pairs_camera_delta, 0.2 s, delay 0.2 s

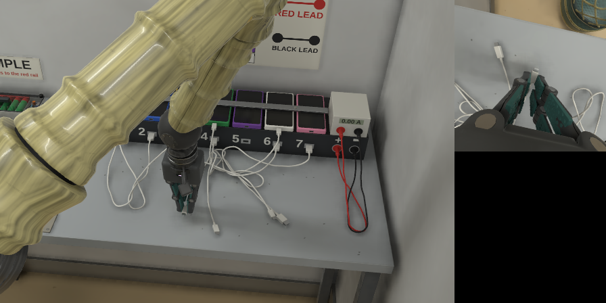R -91 108 1308, 1 67 74, -98 -13 13, 11. Base. Camera 974, 3 -77 -64

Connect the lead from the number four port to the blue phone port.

position x=-19 y=-34 z=+10 rotation rx=-0.5 ry=+23.5 rz=+19.6 grip=-11
